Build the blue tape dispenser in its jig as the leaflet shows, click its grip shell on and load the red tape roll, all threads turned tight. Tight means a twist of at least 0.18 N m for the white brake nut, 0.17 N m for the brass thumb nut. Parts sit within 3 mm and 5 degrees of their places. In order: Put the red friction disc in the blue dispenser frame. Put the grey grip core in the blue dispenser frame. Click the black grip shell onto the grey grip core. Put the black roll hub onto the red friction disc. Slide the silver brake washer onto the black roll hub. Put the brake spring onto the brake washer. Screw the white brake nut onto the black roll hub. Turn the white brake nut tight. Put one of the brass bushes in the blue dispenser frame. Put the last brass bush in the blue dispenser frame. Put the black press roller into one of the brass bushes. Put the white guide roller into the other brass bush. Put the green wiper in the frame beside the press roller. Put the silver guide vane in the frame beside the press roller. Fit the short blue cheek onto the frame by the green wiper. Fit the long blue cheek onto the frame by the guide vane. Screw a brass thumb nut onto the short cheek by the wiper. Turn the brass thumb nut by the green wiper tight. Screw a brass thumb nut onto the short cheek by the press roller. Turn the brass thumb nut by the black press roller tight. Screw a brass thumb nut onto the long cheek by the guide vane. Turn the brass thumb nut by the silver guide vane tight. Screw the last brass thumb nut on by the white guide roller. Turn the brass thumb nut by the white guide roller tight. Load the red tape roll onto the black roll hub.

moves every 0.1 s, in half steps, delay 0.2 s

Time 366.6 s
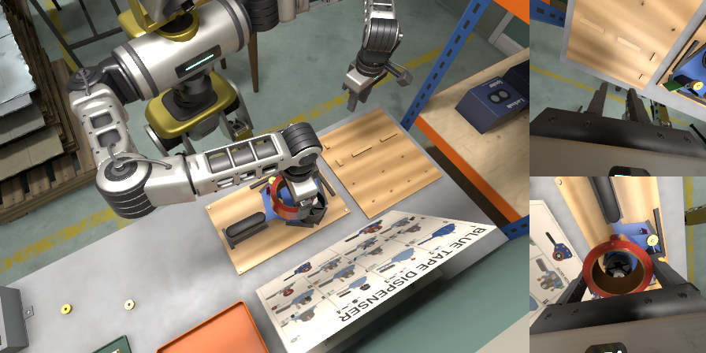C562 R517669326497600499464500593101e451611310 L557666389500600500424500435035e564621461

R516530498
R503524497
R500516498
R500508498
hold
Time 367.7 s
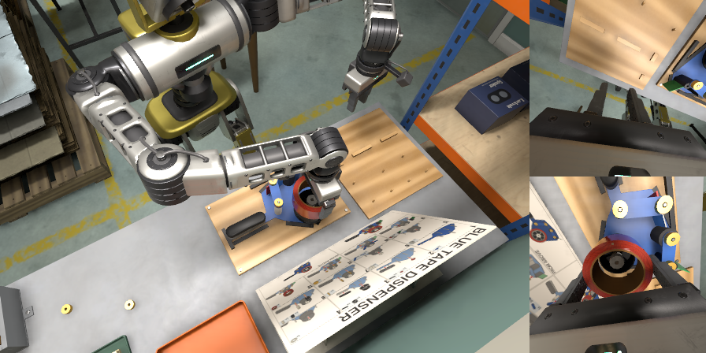C562 R524677327498600499464500593101e455616312 L557666389500600500424500435035e564621461

R500510500
R500508500
R500506500
R498506500
R500506500
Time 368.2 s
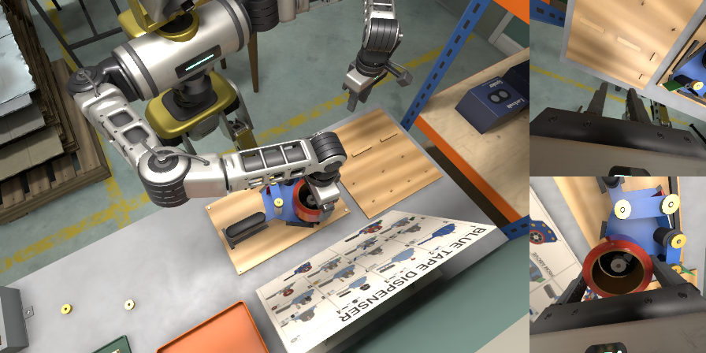C562 R524680327498600499464500593101e455617312 L557666389500600500424500435035e564621461

R500504500
hold
hold
hold
R500518500
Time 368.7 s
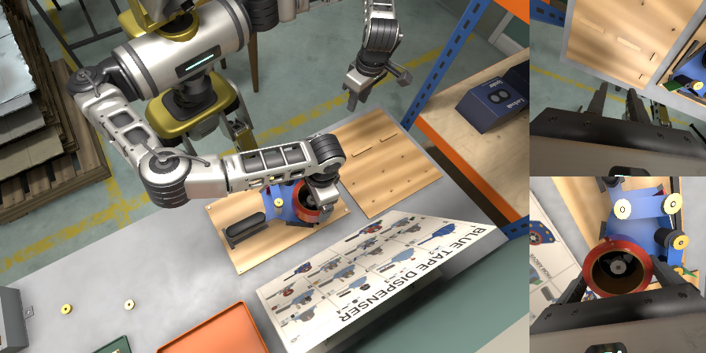C562 R524681327498600499464500593101e455618312 L557666389500600500424500435035e564621461

R500538500
R500542498
R500534498
R500520498
hold
